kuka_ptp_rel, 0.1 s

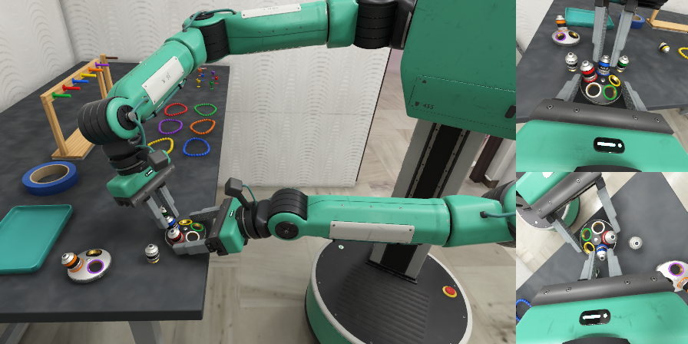R joints 73 62 -83 77 -76 83 -80, 604 -454 48, -13 32 -94, 99 5 -12, 21. L joints 54 -19 -81 51 -127 18 -3, 589 -415 16, 31 -86 -40, -94 -34 0, 79. Torso joints 610. Camera 924 -87 471, -73 -39 -56, -50 87 4

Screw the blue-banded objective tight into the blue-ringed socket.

R: PTP_REL {A1 0.27, A2 0.07, A3 -0.36, A4 0.34, A5 -0.30, A6 -0.29, A7 12.25}
R: GRIP(15.8)
L: GRIP(69.7)
